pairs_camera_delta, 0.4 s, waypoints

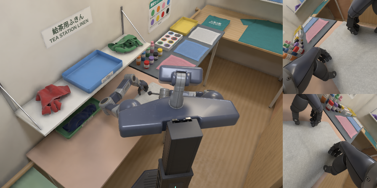R 156 60 1691, 0 70 72, 14 -71 69, 46, tips 15 16 124, 21 77 125, 4 77 125, -12 77 122, -28 80 109. L 12 -15 1764, 0 70 72, -75 48 -46, 45, tips 15 -17 125, 21 -77 125, 4 -77 125, -13 -78 122, -27 -80 109. Base. Camera 1279, 0 -69 -72

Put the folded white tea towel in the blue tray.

R: position x=+0 y=+4 z=+4 grip=+1 thumb thumb_x=+0 thumb_y=+0 thumb_z=+0 index index_x=+0 index_y=+0 index_z=+0 middle middle_x=+0 middle_y=+0 middle_z=+0 little little_x=+0 little_y=+0 little_z=+0 | L: position x=+0 y=+3 z=+2 grip=+1 thumb thumb_x=+0 thumb_y=+0 thumb_z=+0 index index_x=+0 index_y=+0 index_z=+0 middle middle_x=+0 middle_y=+0 middle_z=+0 ring ring_x=+0 ring_y=+0 ring_z=+0 little little_x=+0 little_y=+0 little_z=+0
